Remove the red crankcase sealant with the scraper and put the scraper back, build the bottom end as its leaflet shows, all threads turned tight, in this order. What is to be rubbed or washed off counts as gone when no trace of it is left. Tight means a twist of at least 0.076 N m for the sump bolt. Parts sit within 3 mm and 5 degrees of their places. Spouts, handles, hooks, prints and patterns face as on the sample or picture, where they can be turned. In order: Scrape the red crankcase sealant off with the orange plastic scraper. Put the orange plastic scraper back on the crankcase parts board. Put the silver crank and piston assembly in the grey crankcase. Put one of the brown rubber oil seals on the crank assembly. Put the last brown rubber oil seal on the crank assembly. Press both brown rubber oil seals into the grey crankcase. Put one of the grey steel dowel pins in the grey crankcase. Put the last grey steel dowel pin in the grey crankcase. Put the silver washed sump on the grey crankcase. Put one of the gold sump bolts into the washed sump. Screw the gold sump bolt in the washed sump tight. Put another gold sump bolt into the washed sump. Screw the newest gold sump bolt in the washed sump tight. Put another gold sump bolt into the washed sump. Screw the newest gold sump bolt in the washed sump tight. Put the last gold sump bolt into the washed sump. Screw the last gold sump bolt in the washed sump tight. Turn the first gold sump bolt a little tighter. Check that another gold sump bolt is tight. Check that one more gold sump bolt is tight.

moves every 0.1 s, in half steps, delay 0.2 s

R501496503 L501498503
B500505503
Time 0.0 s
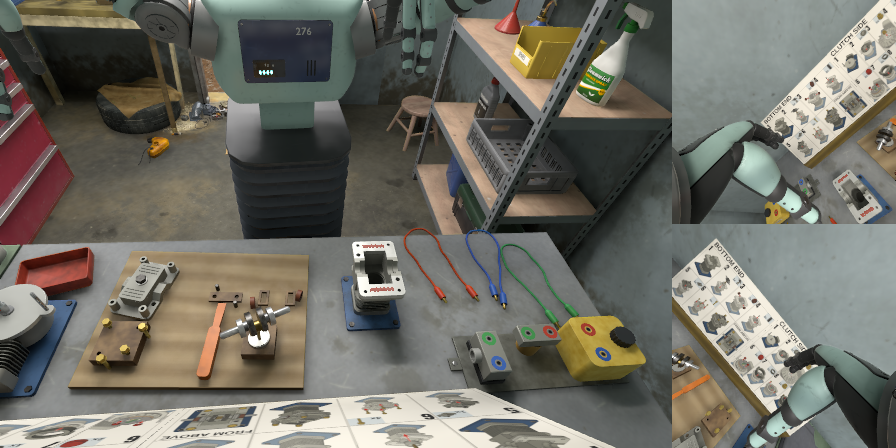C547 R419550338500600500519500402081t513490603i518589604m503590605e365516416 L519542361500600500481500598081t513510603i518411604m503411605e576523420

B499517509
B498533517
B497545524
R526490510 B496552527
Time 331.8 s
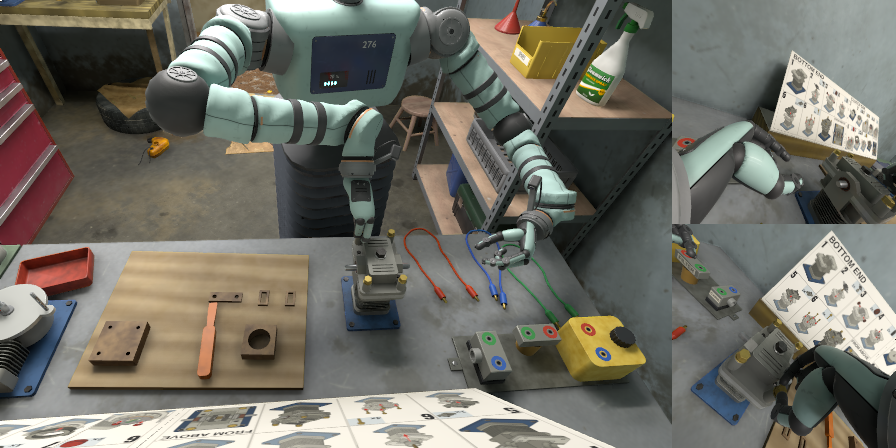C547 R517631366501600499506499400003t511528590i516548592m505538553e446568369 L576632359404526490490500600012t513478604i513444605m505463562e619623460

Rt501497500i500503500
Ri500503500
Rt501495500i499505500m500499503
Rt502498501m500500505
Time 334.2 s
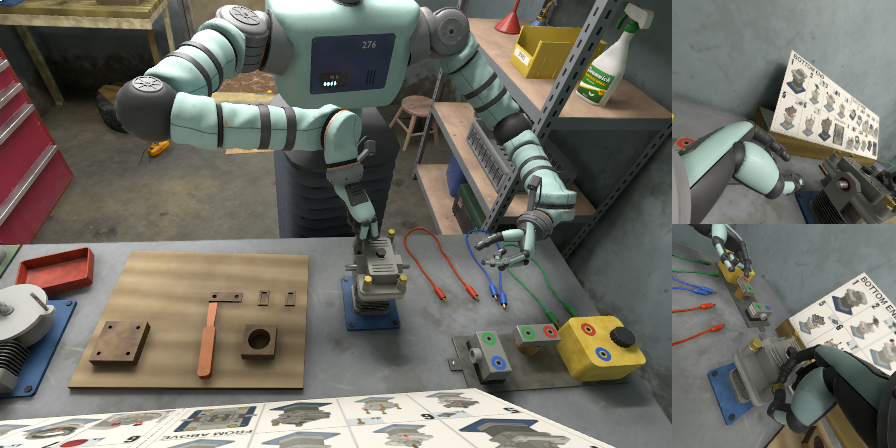C547 R517631366500600500545500411001t514529590i517548592m505537560e434573371 L576632359404526490490500600012t513478604i513444605m505463562e619623460

Rt505520487i504479484
Rm500500497
R496500503500508500500
R496500503500516500500
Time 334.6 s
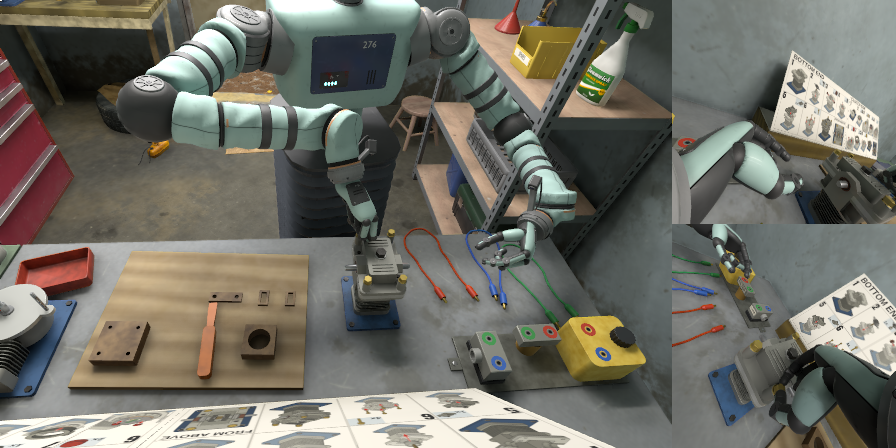C547 R517631366500600500546500411001t513529590i516548592m505537557e434573371 L576632359404526490490500600012t513478604i513444605m505463562e619623460

R496500503500530500500m500500498
R495500504500542500500
R495500504500548500500
R494500503500550500500t507520486m500501499
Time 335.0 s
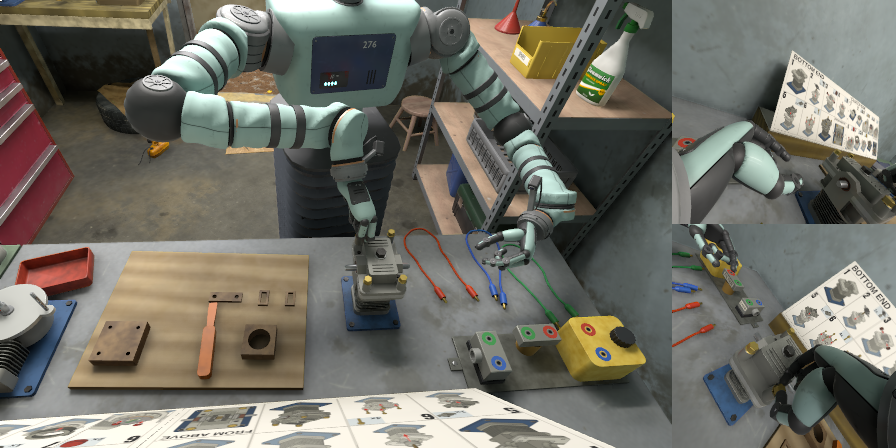C547 R517631366500600500522500402001t511529590i516549592m505537554e439572370 L576632359404526490490500600012t513478604i513444605m505463562e619623460

R494500503499548502500
R494500503499544502500
R494500503500538500500
R493500505500530500500
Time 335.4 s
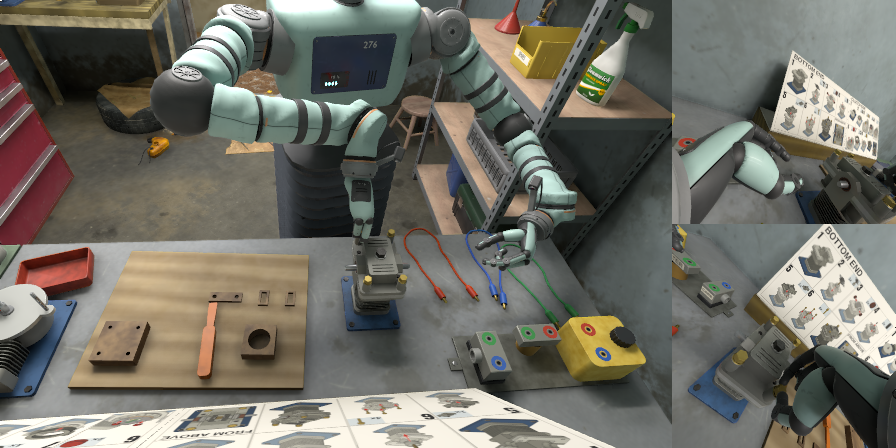C547 R517631366500600500489500401002t509528590i516548592m505538553e450567369 L577632359404526490490500600012t513478604i513444605m505463562e619623460

R493500505500518500500
Rt511521486m500500499
hold
hold
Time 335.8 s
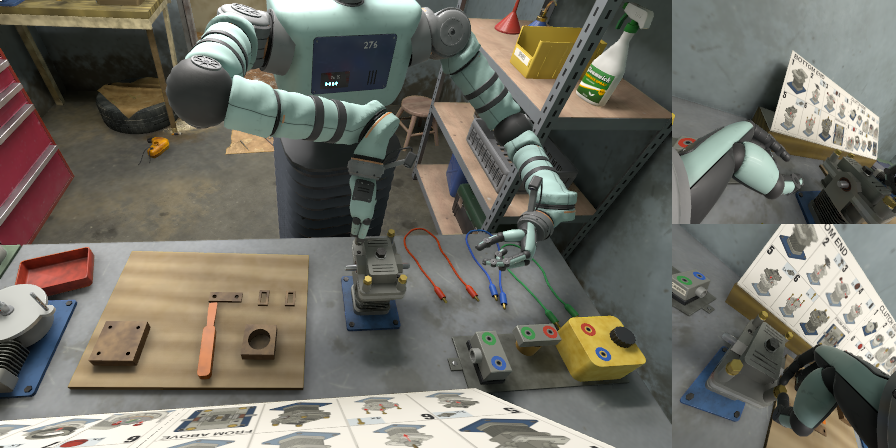C547 R517631366500600500479500402002t509528590i516548592m505538553e454564370 L577632359404526490490500600012t513478604i513444605m505463562e619623460

R496496503500500500500
hold
hold
Rt512522485
R497496501500500500500
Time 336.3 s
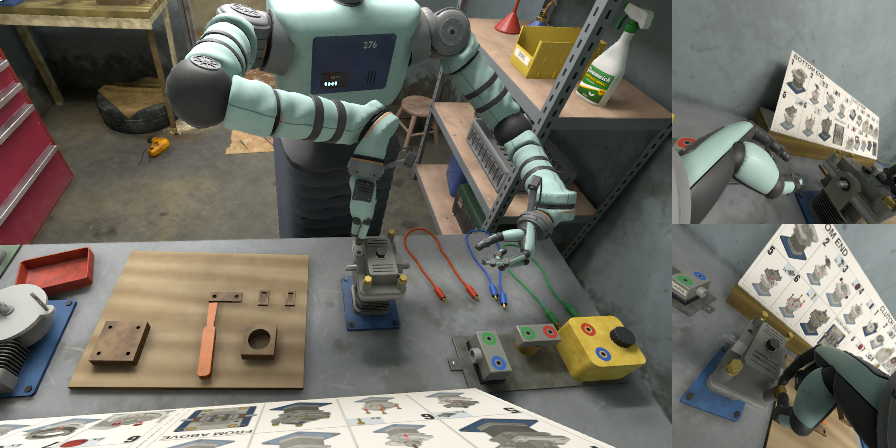C547 R517631366500600500480500402002t509528590i516548593m505538552e454564370 L576632359404526491490500600012t513478604i513444605m505463562e619623460

hold
hold
hold
R497498501500500500500
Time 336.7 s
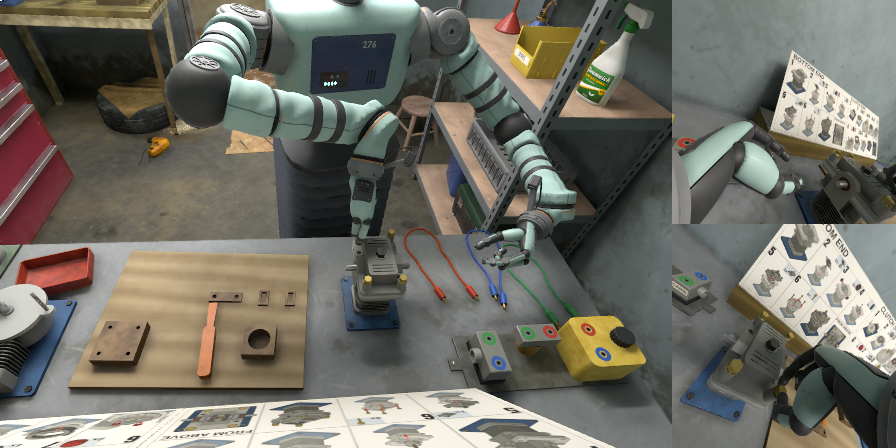C547 R517631366500600500480500402002t511528591i516548593m505538552e454564370 L576632359404526490490500600012t513478604i513444605m505463562e619623460

R497498501
hold
hold
Rt507519489i503482487
Rt503508497i501492496
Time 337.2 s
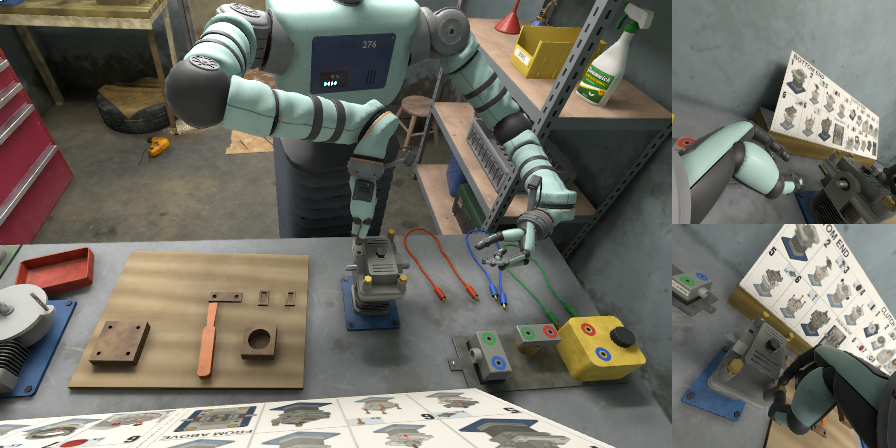C547 R517631366500600500481500402003t514528591i516548593m505538552e454564370 L576632359404526490490500600012t513478604i513444605m505463562e619623460

Rt500499500i500501500
hold
Rt500498500i500503500
Rt500497500i500503500
Rt499494500i499506500m500500501
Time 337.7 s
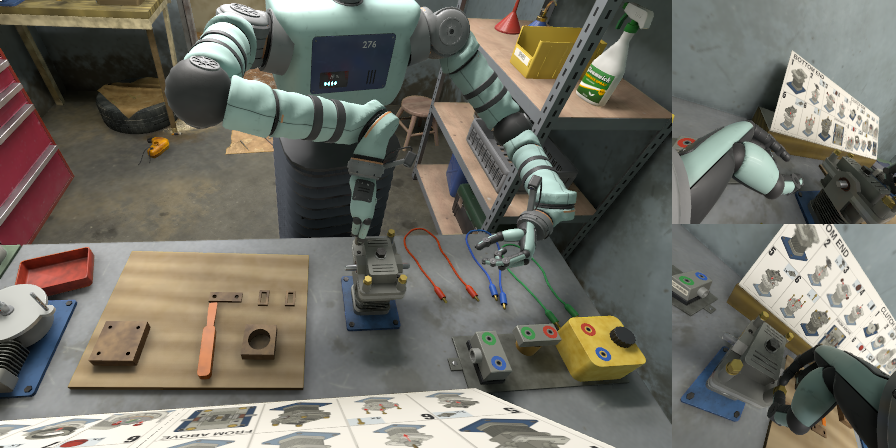C547 R517631366500600500481500402005t514526591i516550593m505538552e454564370 L576632359404526490490500600012t513478604i513444605m505463562e619623460

Rt500496500i499505499m500499505
Rt501499500
Ri499501499m500500505
Rt501502500m500500505
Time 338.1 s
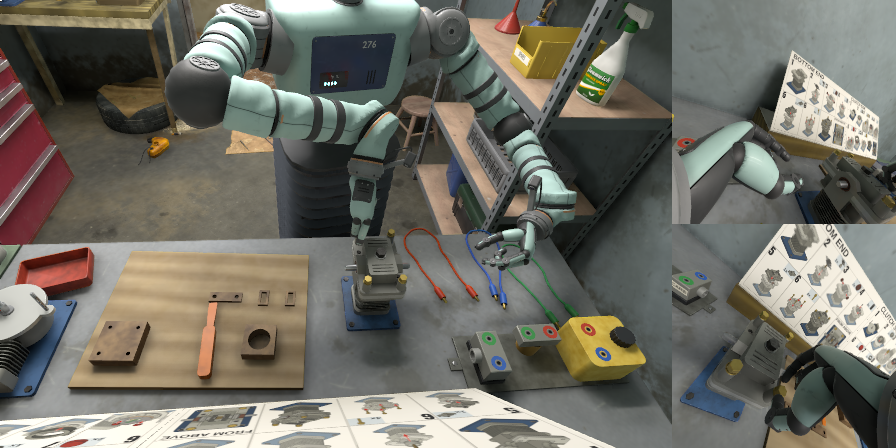C547 R517631366500600500480500402011t514523591i515555592m505537557e454564370 L576632359404526490490500600012t513478604i513444605m505463562e619623460

Rm500500505
hold
hold
R495492504
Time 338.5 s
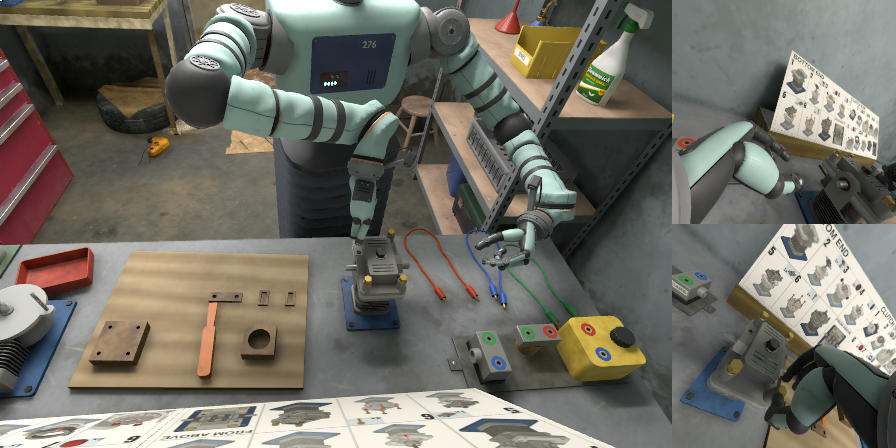C547 R517631366500600500480500402009t515524591i514555592m505536562e454564370 L576632359404526490490500600012t513478604i513444605m505463562e619623460

R494486503
R501478494498488499500
R512472482498468499500
R523474467500448500500
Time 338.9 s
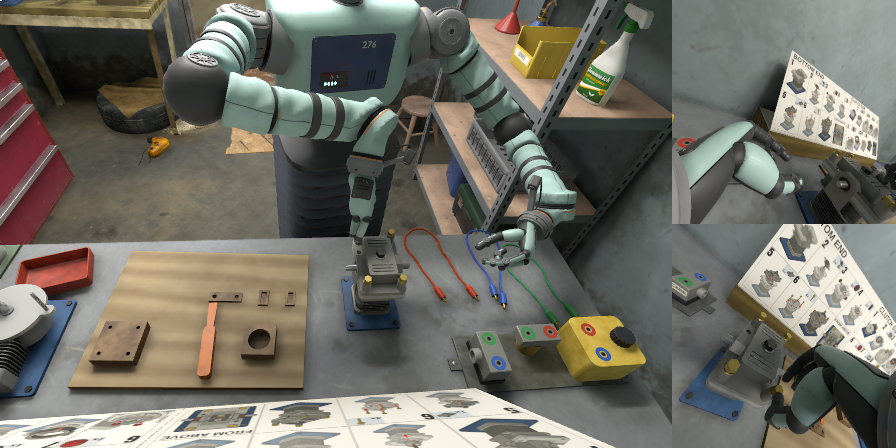C547 R518628365500600500488500401009t515524591i514555592m505537562e452563370 L576632359404526490490500600012t513478604i513444605m505463562e619623460

R531480453500432500500
R536488444501424498500
R539494442501420498500
R539498442499418497500
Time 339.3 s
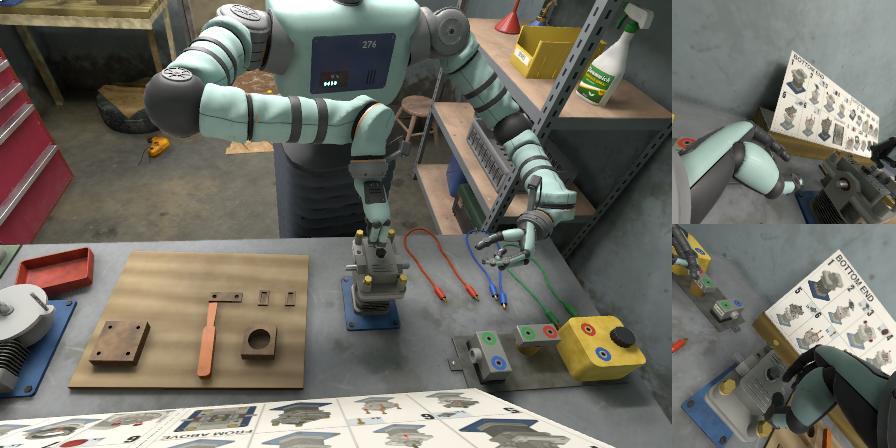C547 R525624355499600501538502408009t515524591i514555592m505537562e443571370 L576632359404526490490500600012t513478604i513444605m505463562e619623460

R538504444497420496500
R533510454499430497500
R526516466499444497500
R516520479499462497500
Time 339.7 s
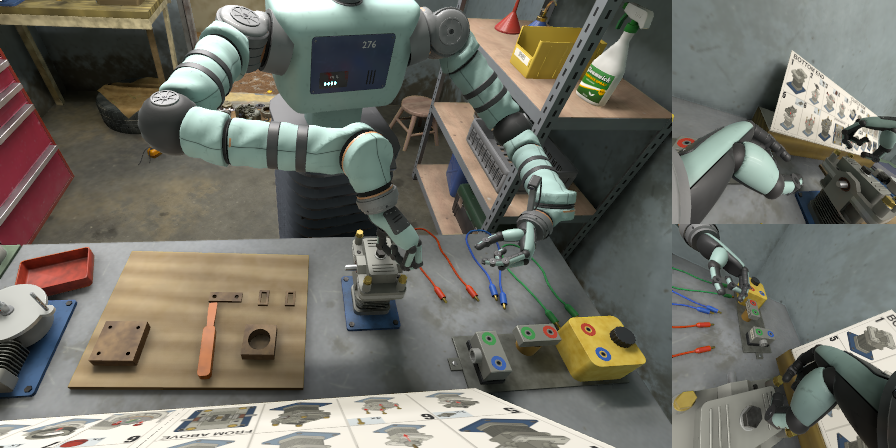C547 R533626344499600501578502438009t515524591i514555592m505537562e441579370 L576632359404526490490500600012t513478604i513444605m505463562e619623460

R508520491499480497500
R501516498498492499500
R499510502
hold
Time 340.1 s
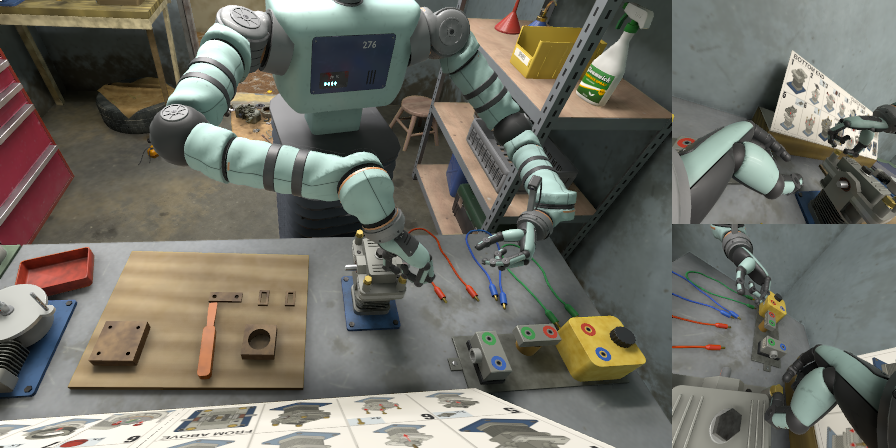C547 R535631341499600500589501454009t515524591i514555592m505537562e443583370 L576632359404526490490500600012t513478604i513444605m505463562e619623460

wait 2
Rt500504500i501495500
hold
Ri501495500
Rt500502500i500495500
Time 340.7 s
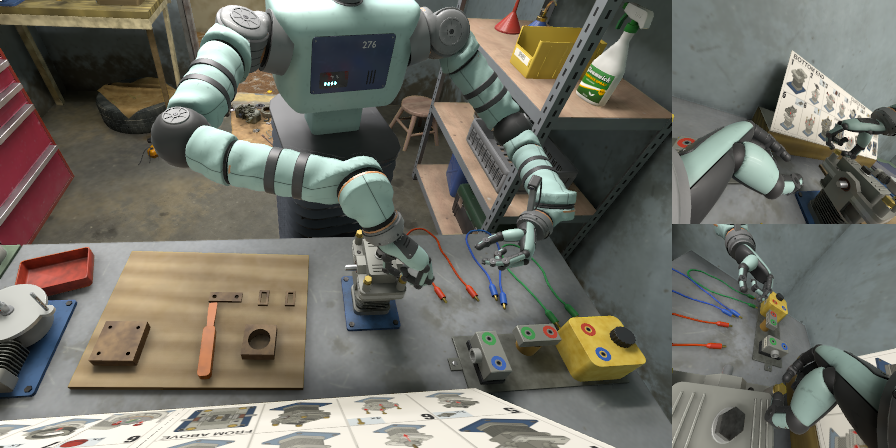C547 R535631341499600500588500453007t515526591i515553592m505537562e443584370 L576632359404526490490500600012t513478604i513444605m505463562e619623460

Rt500497500i500495500
Rt500498499i500499499
Rt501507496i502492495m500500499
R496498503t502516491i503486489m500500497
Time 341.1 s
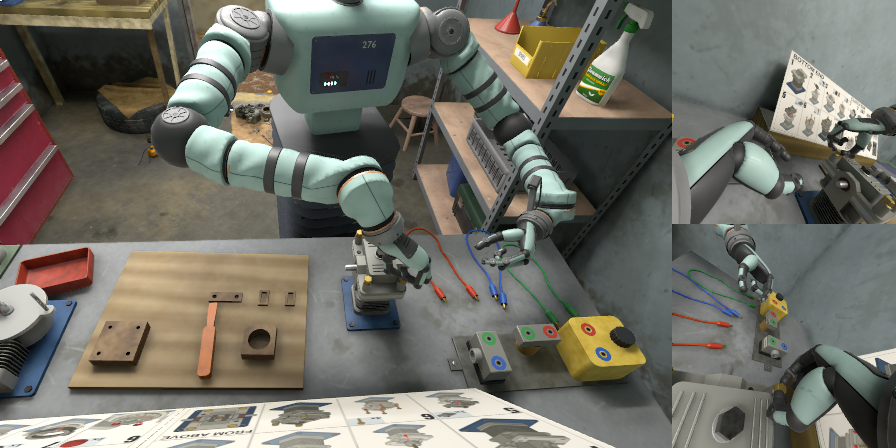C547 R535631341499600500588500453004t515526591i515549592m505537562e443584370 L576632359404526490490500600012t513478604i513444605m505463562e619623460

Rt502521488i504481486
Rm500500497
Rt503521488i504480485m500500497
hold
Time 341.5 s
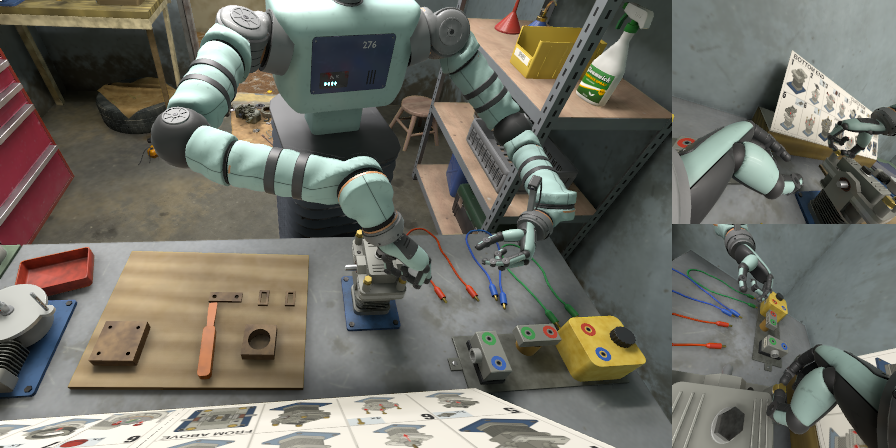C547 R535631341499600500588500453002t515528590i516548592m505537559e443584370 L576632359404526490490500600012t513478604i513444605m505463562e619623460

Rt503520487m500500497
Ri505479484
R496498503501504498500
R496498503501510498500m500500498
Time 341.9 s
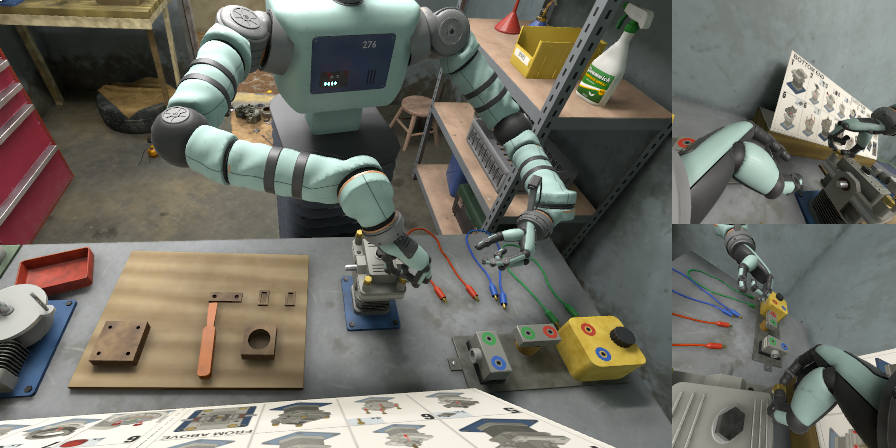C547 R535631341500600500588500453002t515528590i515548592m505537555e443583370 L576632359404526490490500600012t513478604i513444605m505463562e619623460

R496498503500522500500
R496498503498536499500
R496498503498544499500m500501499
R496498503500548500500
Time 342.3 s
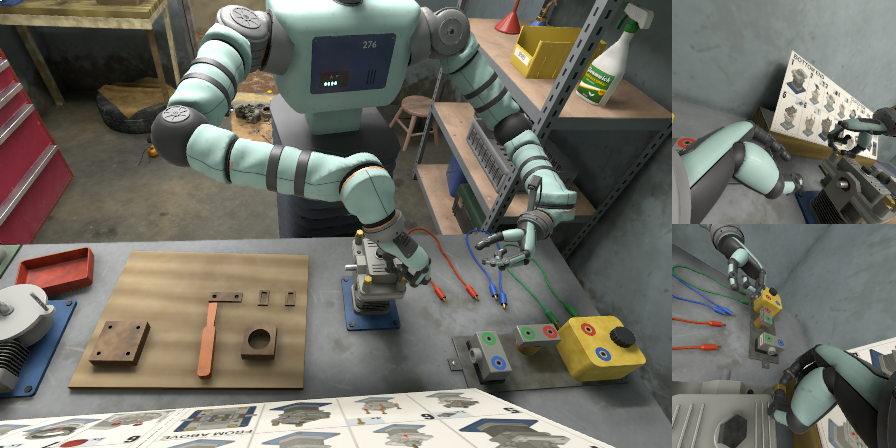C547 R535631341500600500580500439002t514528590i515548592m505537554e443583370 L576632359404526490490500600012t513478604i513444605m505463562e619623460

R496498503500548500500
R496498503500546500500
R495498502500540500500
R494498503500534500500
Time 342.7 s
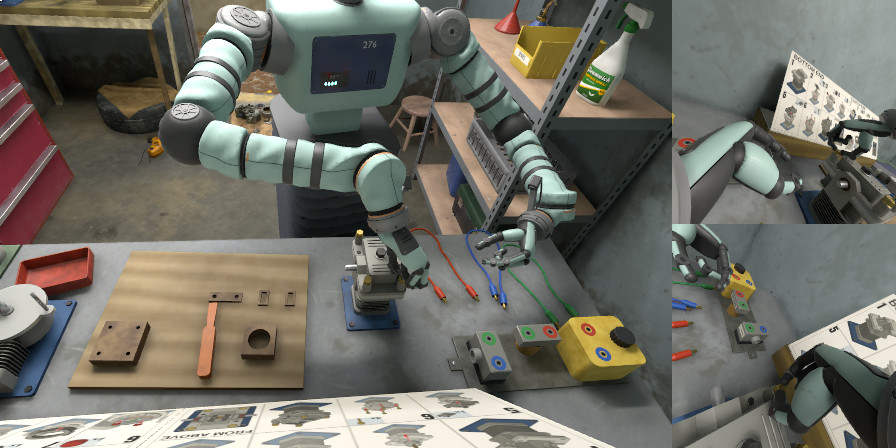C547 R535631341500600500554500416002t513529590i515548592m505538553e448581370 L576632359404526490490500600012t513478604i513444605m505463562e619623460

R494498503500524500500
hold
hold
hold
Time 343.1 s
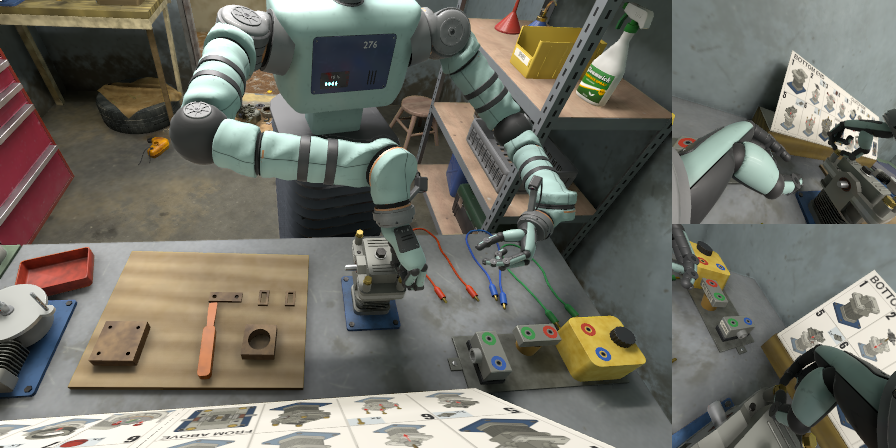C547 R535631341500600500539500408002t513529590i515549592m505538553e451581369 L577632359404526490490500600012t513478604i513444605m505463562e619623460

R496496503
hold
hold
hold
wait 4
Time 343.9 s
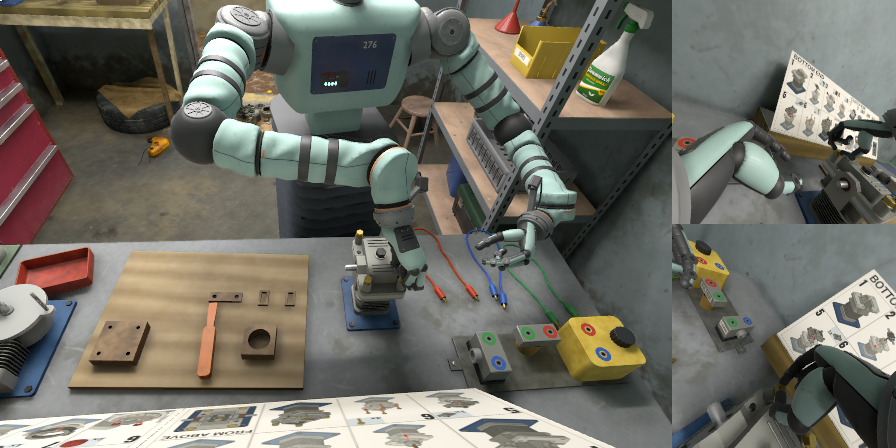C547 R535631341500600500539500408002t513529591i515548592m505538553e451581369 L576632359404526490490500600012t513478604i513444605m505463562e619623460

Rt504515491i503484489
Rt501505498i501495498
Rt500499500i500501500
Rt500498500
Rt500497500i499502500
R499498502t500497500i500503500
Rt500495500i499506499m500500502
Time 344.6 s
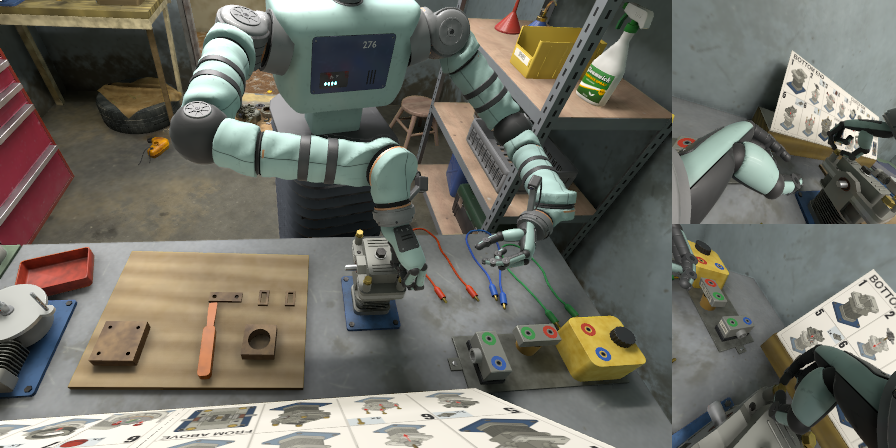C547 R535631341500600500538500408004t513528590i515550593m505538553e451580370 L576632359404526490490500600012t513478604i513444605m505463562e619623460

Rt501497500m500499505
Ri499503499m500499506
Rt501500500m500499506
Ri500499500m500500504
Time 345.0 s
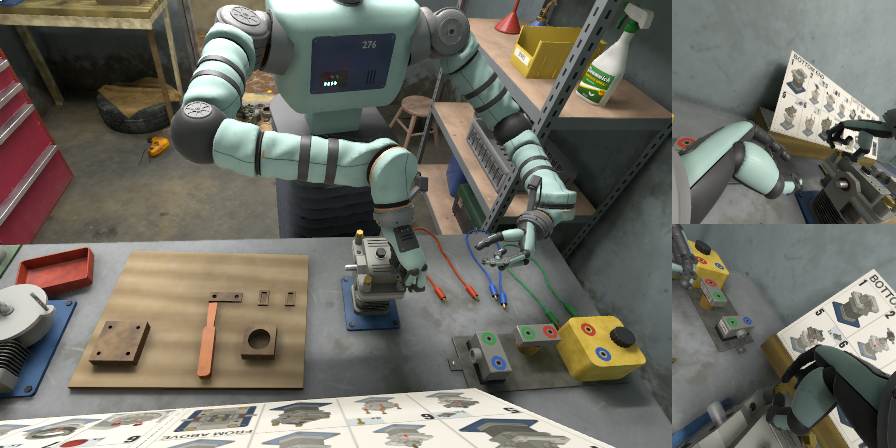C547 R535631341500600500538500408010t514523590i514556592m505537557e451581369 L576632359404526490490500600012t513478604i513444605m505463562e619623460

Rm500500503
hold
hold
R496496503500492500500i500499500
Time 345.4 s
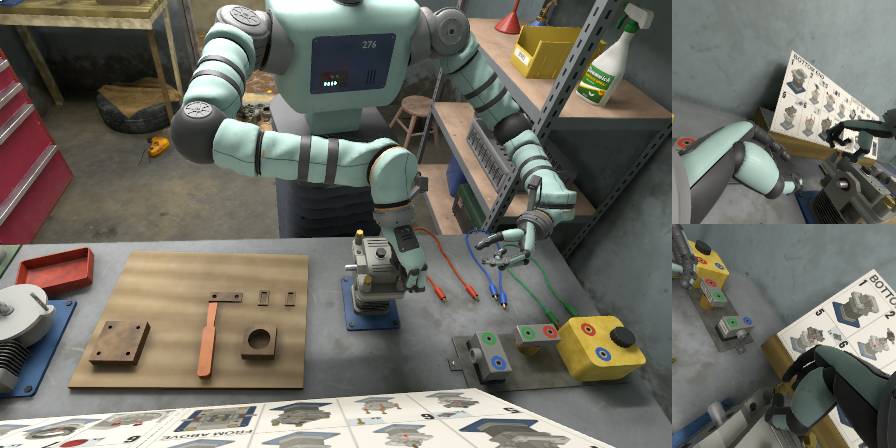C547 R535631341500600500538500408009t514524590i514555592m505536562e451581370 L576632359404526490490500600012t513478604i513444605m505463562e619623460

R495498502500484500500t500501500
R495498502498482499500
R497498501498484499500t500502500i500497500
R497498501500490500500t501504500i501495500
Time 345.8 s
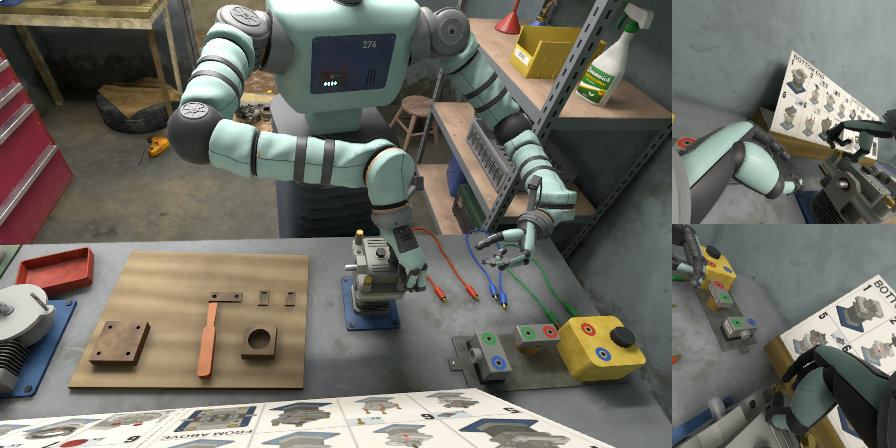C547 R535631341500600500547500412009t514524590i515554592m505536562e449581370 L576632359404526490490500600012t513478604i513444605m505463562e619623460

Ri501495500
Rt500503500i501495500
Rt500502500i500500499
R498496503t500502500
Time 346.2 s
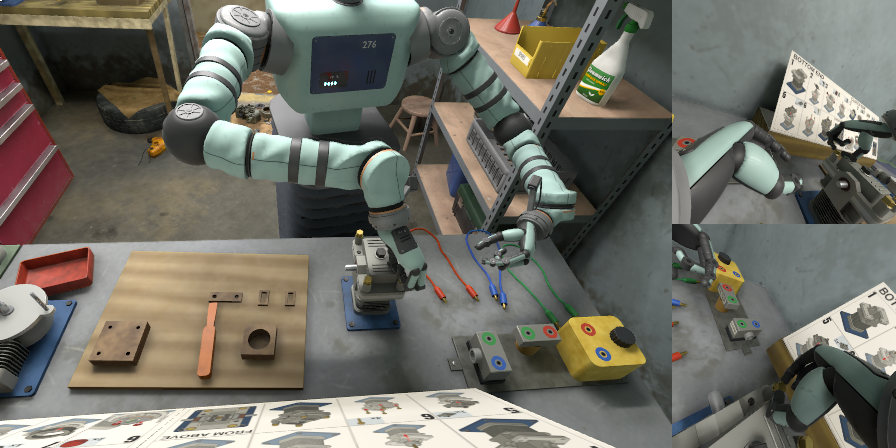C547 R535631341500600500551500414003t515528591i515550592m505536562e448581370 L576632359404526490490500600012t513478604i513444605m505463562e619623460

Rt500505497i501492496m500500499
Rt501513492i503484491m500500497
Rt503518487i505479485
Rt503518488m500500497
Rt503520487i505478485m500500497
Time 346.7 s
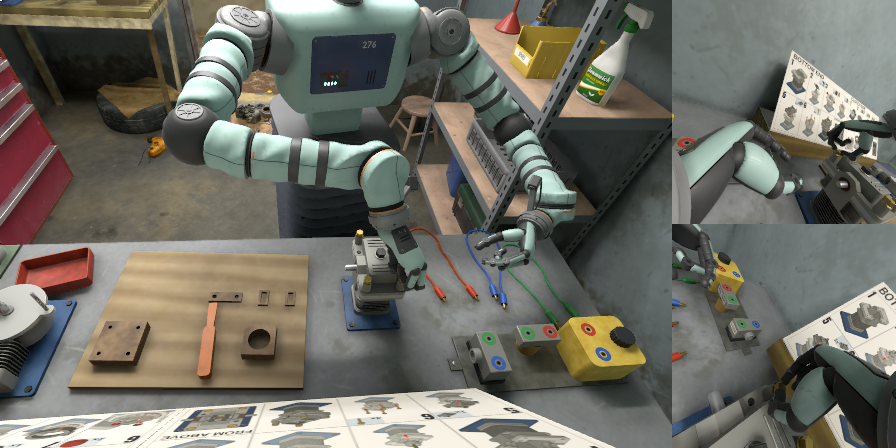C547 R535631341500600500551500414001t515529590i515549592m505536559e448581370 L576632359404526490490500600012t513478604i513444605m505463562e619623460

hold
Rm500500497
R498498503500508500500
R498498503500518500500
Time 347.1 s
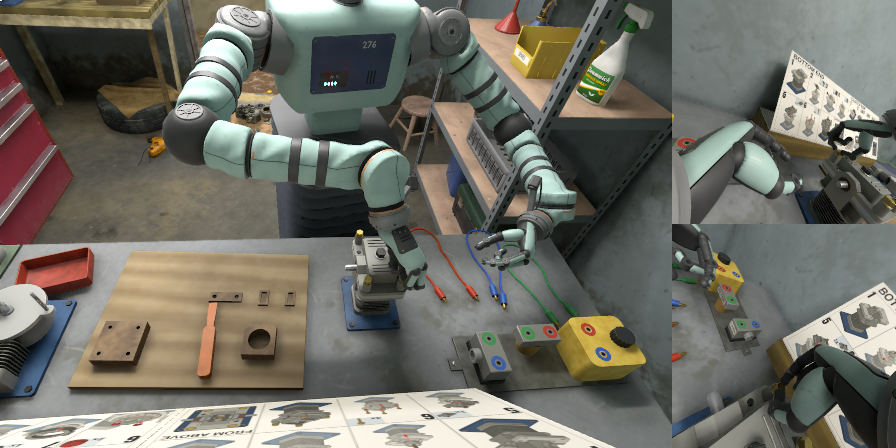C547 R535631341500600500550500413001t515529591i515549592m505537556e448581370 L576632359404526490490500600012t513478604i513444605m505463562e619623460

R497500505500530500500t503520486i505479483m500500498
R497500505500540500500
R497500505500546500500
R497500505500550500500
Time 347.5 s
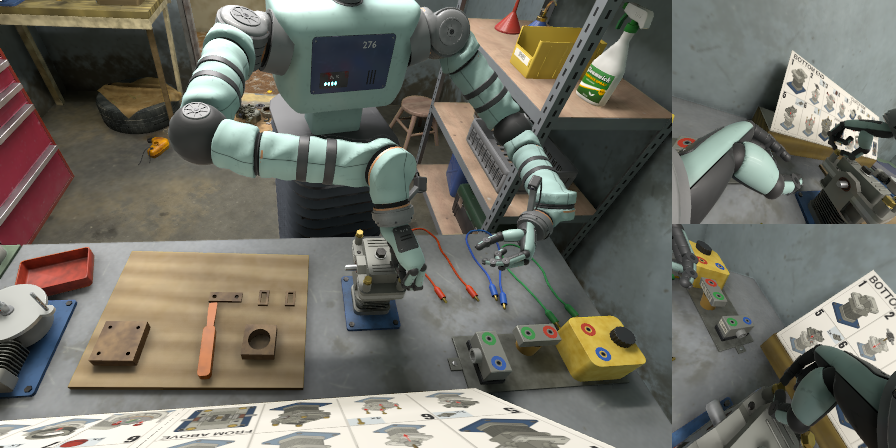C547 R535631341500600500532500405001t514529591i515549592m505537554e452580369 L576632359404526490490500600012t513478604i513444605m505463562e619623460

R495500504500548500500m500501499
R495500504500544500500
R497500505500536500500
R497500505500530500500
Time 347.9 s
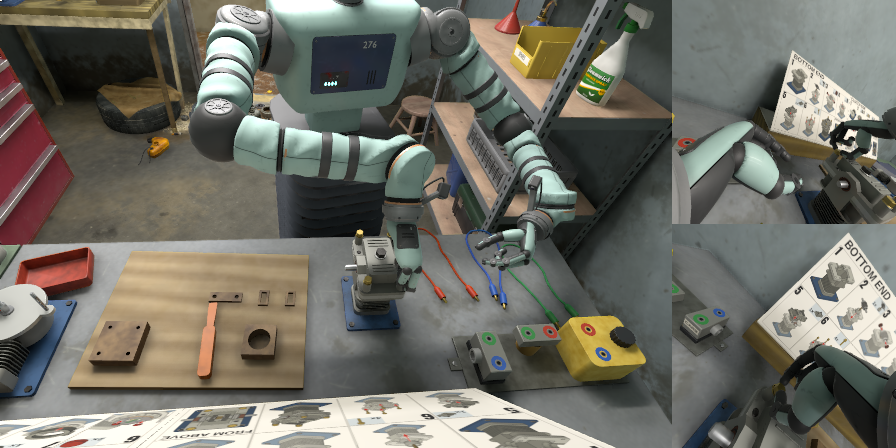C547 R535631341500600500494500400002t512529591i516549593m505537553e460578370 L576632359404526490490500600012t513478604i513444605m505463562e619623460

R495500504500518500500
hold
hold
R496496503
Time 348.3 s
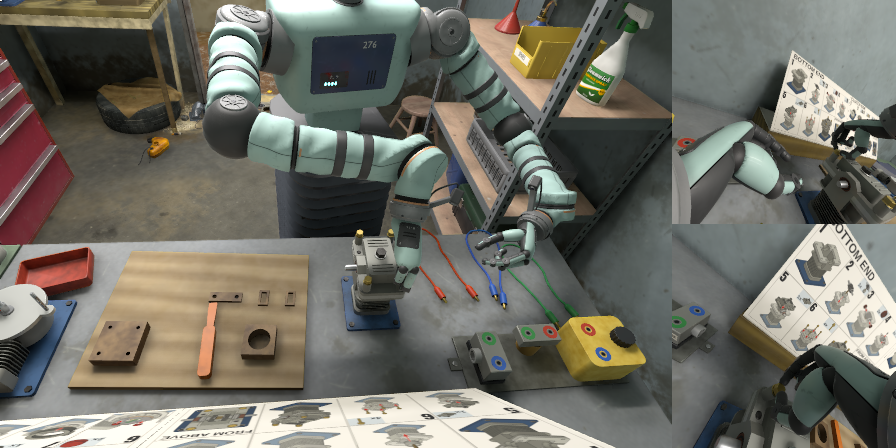C547 R534631341500600500484500401002t511528591i516549592m505537553e463577370 L576632359404526490490500600012t513478604i513444605m505463562e619623460

hold
Rt508521485
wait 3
R499496502500500500500
hold
Rt507521486i505480485
Rt504511494i502489494
Rt500499500i500499500
Ri500501500
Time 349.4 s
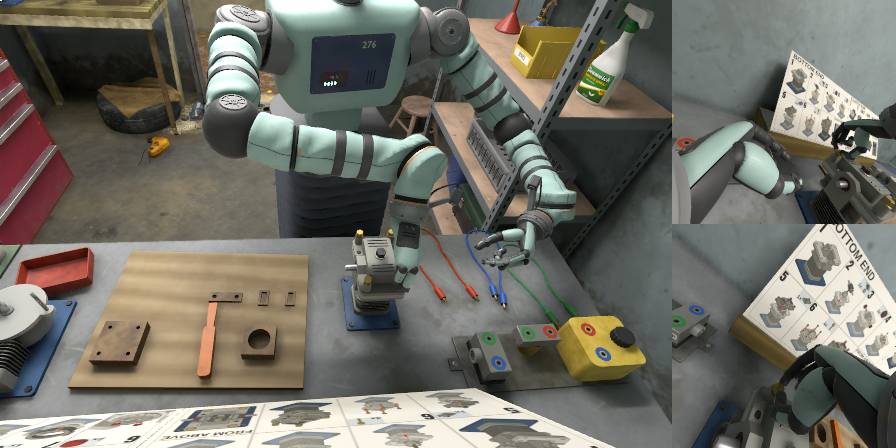C547 R534631341500600500484500401002t512528591i515549592m505537553e463577370 L576632359404526490490500600012t513478604i513444605m505463562e619623460

Rt500498500i500502500
R498498503t500497500i500503500
Rt501496500i500504500
Rt501496500i499506499m500499504
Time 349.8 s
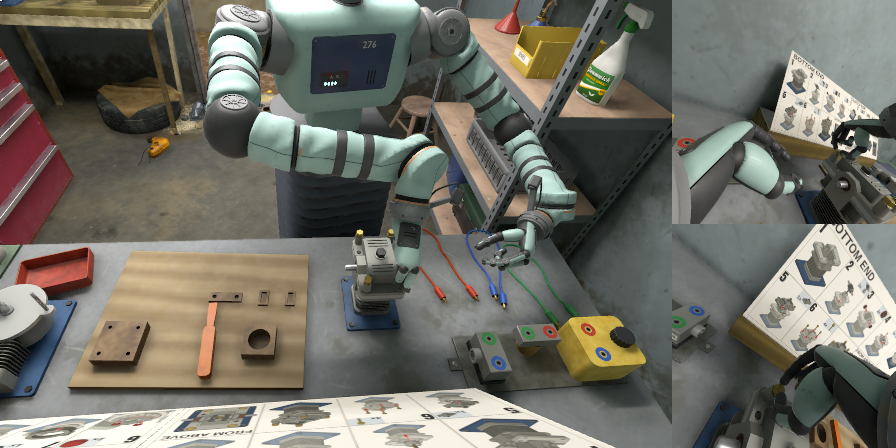C547 R535631341500600500484500401006t512526591i515551593m505537553e464577370 L576632359404526490490500600012t513478604i513444605m505463562e619623460

Rt502498500i499504499m500500505
Rt502500500m500500506
Ri500499500m500500505
Ri500499500m500500504
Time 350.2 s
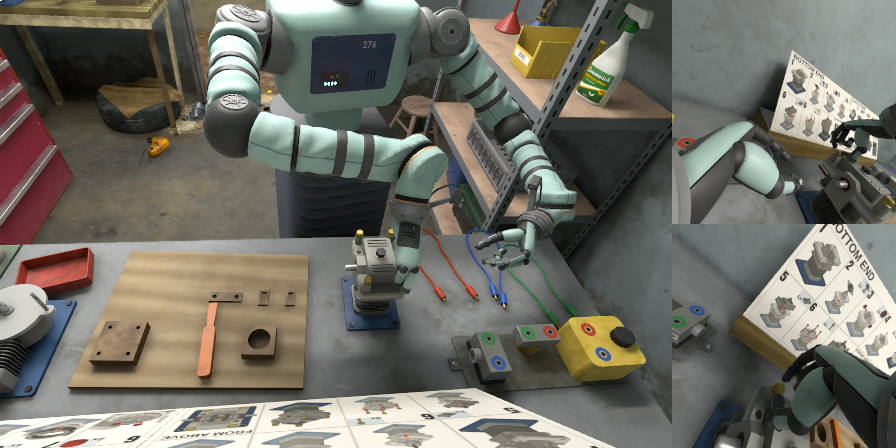C547 R535631341500600500484500401010t514523591i514556592m505537558e464577370 L576632359404526490490500600012t513478604i513444605m505463562e619623460

Rm500500503
Rm500500502
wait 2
R497498501500480500500t500501500
R496498503500450500500
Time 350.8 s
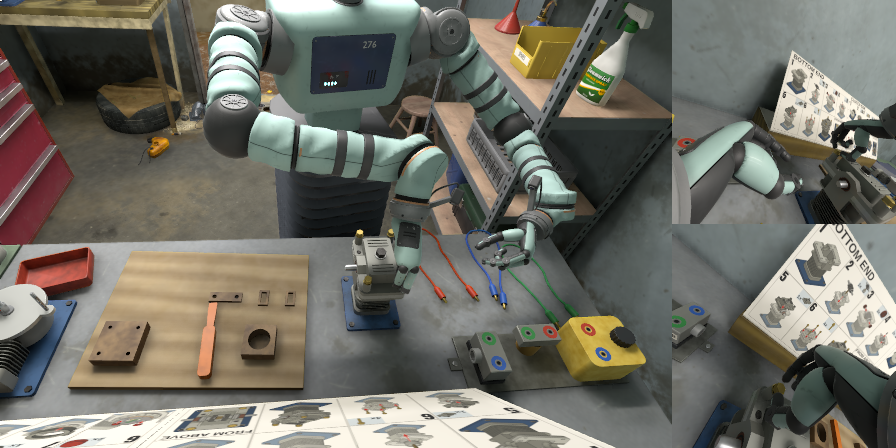C547 R535631341500600500484500401009t514524591i514555592m505537562e464577370 L576632359404526490490500600012t513478604i513444605m505463562e619623460

R496500503500430500500
R496500503499424497500i500499500
R497498501499444497500t500504500i500495500
R499496502500474500500
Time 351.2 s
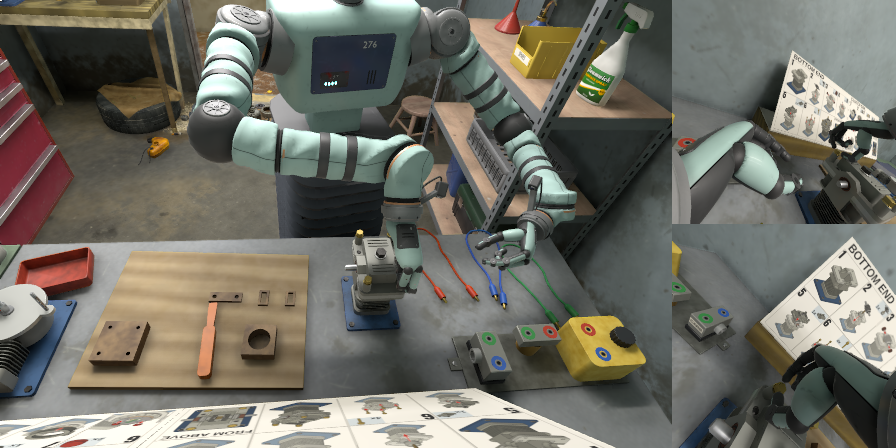C547 R535631341499600500524500403009t514525591i514555592m505537562e452582370 L576632359404526490490500600012t513478604i513444605m505463562e619623460

R501498503500494500500i501495500
R499498502t500502500i501495500
Ri500500499
Rt501502498i501495497
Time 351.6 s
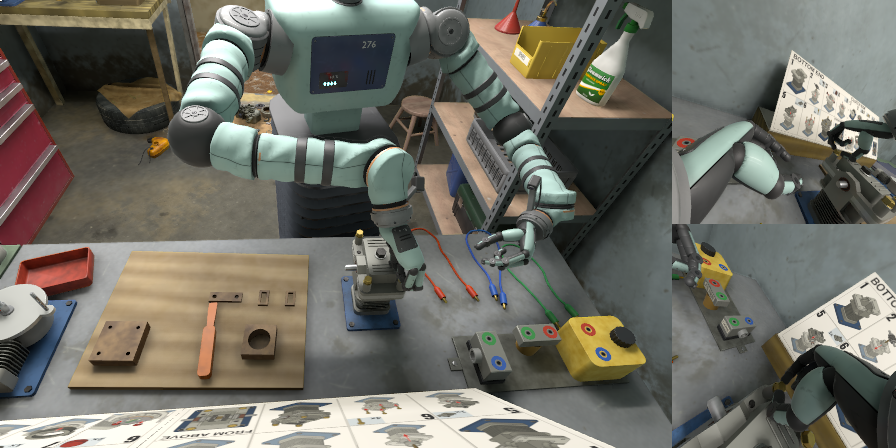C547 R535631341500600500541500409003t514528591i515550592m505537562e450582370 L576632359404526490490500600012t513478604i513444605m505463562e619623460

Rt502510493i503487492m500500498
Rt502518488i504481487m500500497
Rt503518488i505480486
Rt503520487i505479485m500500497
hold
Rm500500497
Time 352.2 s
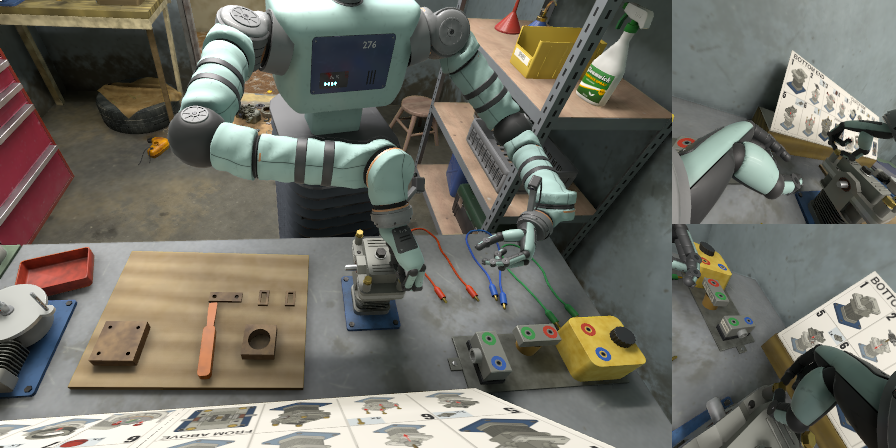C547 R534631341500600500541500409002t515529590i515549592m505537559e450582370 L576632359404526490490500600012t513478604i513444605m505463562e619623460

R498498503500504500500
R498498503500512500500
R498498503500526500500m500500498
R498498503500538500500
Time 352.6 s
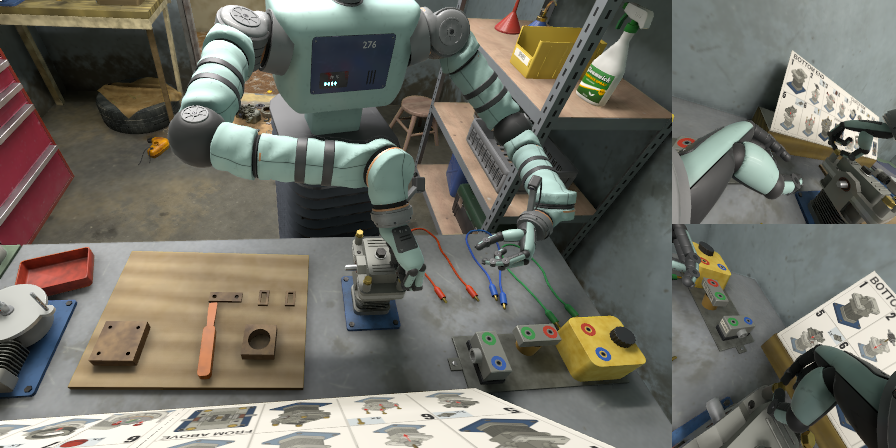C547 R535631341500600500537500407001t515529590i515549592m505537556e451582370 L576632359404526490490500600012t513478604i513444605m505463562e619623460

R497498505500544500500
R497498505500548500500t504520486m500500498
R497498505500550500500
R497498505500546500500
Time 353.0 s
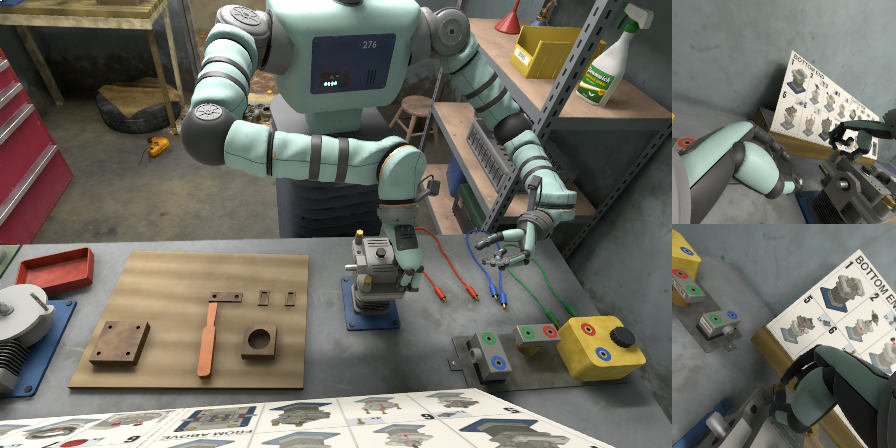C547 R535631341500600500507500400002t513529590i515549592m505537554e458580370 L576632359404526490490500600012t513478604i513444605m505463562e619623460

R497498505500540500500
R497498505500534500500
R498498503498522499500
R498498503
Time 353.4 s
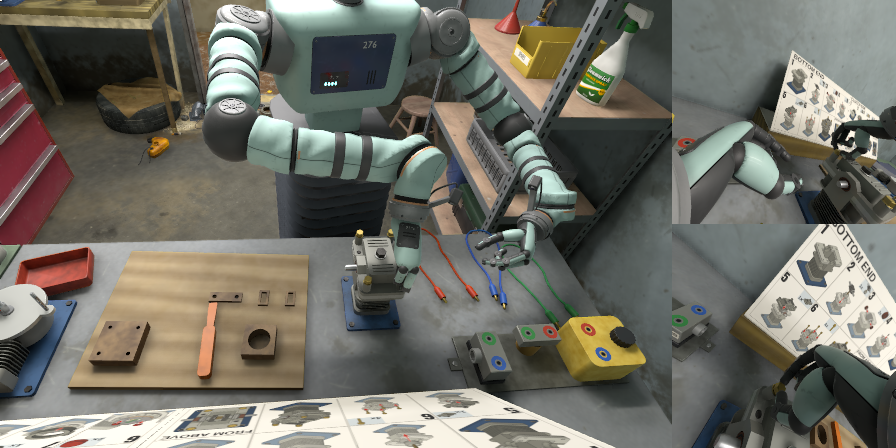C547 R534631341500600500477500403002t511529590i515549592m506537553e465578370 L576632359404526490490500600012t513478604i513444605m505463562e619623460

hold
hold
Rt507520488i505480485m500501499
Rt503510495i502489494
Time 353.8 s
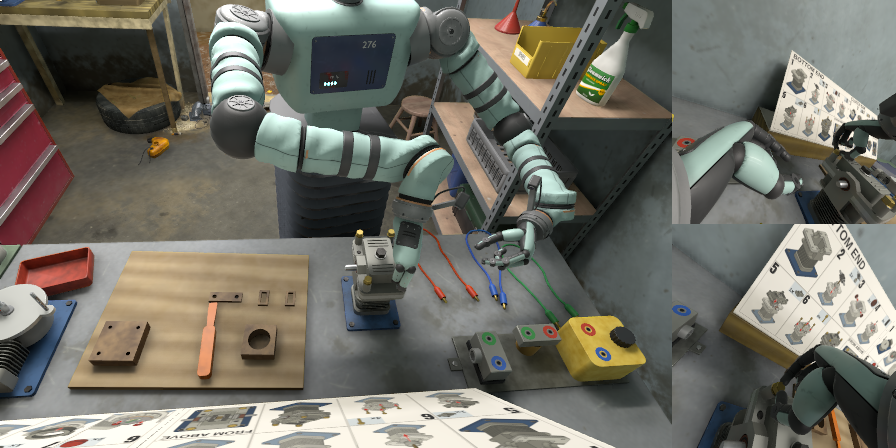C547 R534631341500600500473500404002t512529591i515549592m505538552e466578371 L576632359404526490490500600012t513478604i513444605m505463562e619623460

Rt500499500i500499500m500499500
Ri500501500m500499501
Rt500498500i500502500
Rt500497500i500503500
Rt501496500i500503500
Rt501496500i499505499m500500504
Rt502498500m500500505
Rt502499500i500502499m500499506
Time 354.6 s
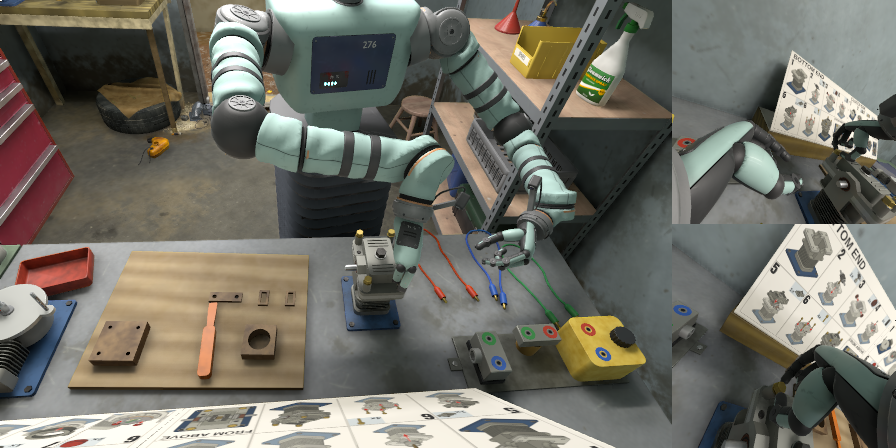C547 R535631342500600500473500404007t512525590i515553592m506537554e466578371 L576632359404526490490500600012t513478604i513444605m505463562e619623460

Rt502500500m500500505
Ri500499500m500500504
hold
hold
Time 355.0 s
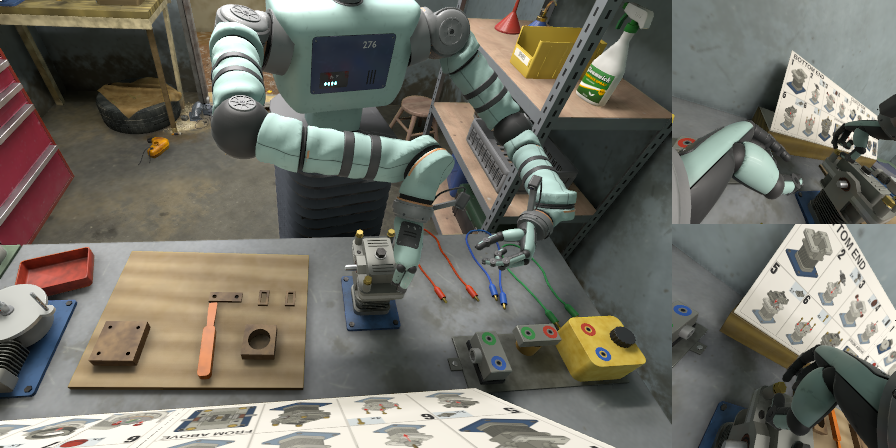C547 R535631341500600500473500404009t514524590i515556591m506536560e466578371 L576632359404526490490500600012t513478604i513444605m505463562e619623460

R496490503
R493484501500496500500
R484478500500482500500
R472474500500468500500
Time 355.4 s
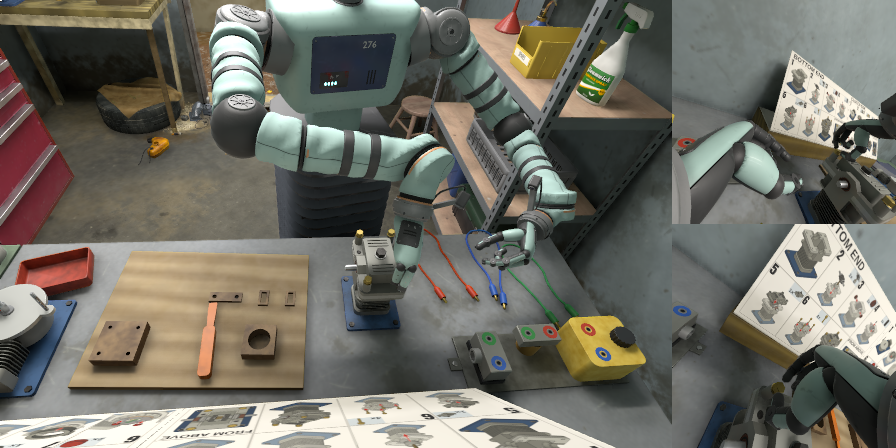C547 R534629341500600500476500403009t514524590i514555591m506536562e465577370 L576632359404526490490500600012t513478604i513444605m505463562e619623460

R455480498500450500500
R444488494502436501500
R446498495502438501500
R455510498500448500500
